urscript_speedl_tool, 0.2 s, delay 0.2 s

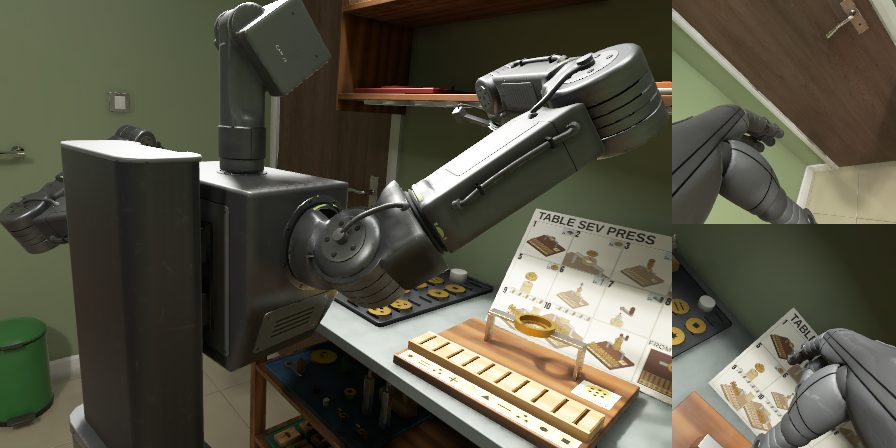R 334 121 866, 0 100 0, 68 0 74, 61, tips 13 -11 103, 13 89 104, 5 37 64, -8 34 58, -18 32 54. L -412 226 1214, 10 94 32, -28 34 -90, 81, tips 13 10 103, 18 -89 104, 3 -90 105, -11 -90 102, -24 -88 86. Base. Camera 1304, 1 24 97, 100 -6 0

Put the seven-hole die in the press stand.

speedl(in_tool([0.059, 0.025, 0.031, -0.07, -0.17, -0.36]), a=5) # right
rq_move(110) # right
set_thumb([0.000, 0.042, 0.001]) # right
set_index([0.000, -0.010, -0.005]) # right
set_middle([0.000, 0.000, 0.000]) # right
set_ring([0.000, 0.000, 0.000]) # right
set_little([0.000, 0.000, 0.000]) # right
speedl(in_tool([0.000, 0.000, 0.000, 0.00, 0.00, 0.00]), a=5) # left
rq_move(0) # left
set_thumb([0.000, 0.000, 0.000]) # left
set_index([0.000, 0.000, 0.000]) # left
set_middle([0.000, 0.000, 0.000]) # left
set_ring([0.000, 0.000, 0.000]) # left
set_little([0.000, 0.000, 0.000]) # left
set_base([0.000, 0.000, 0.00])
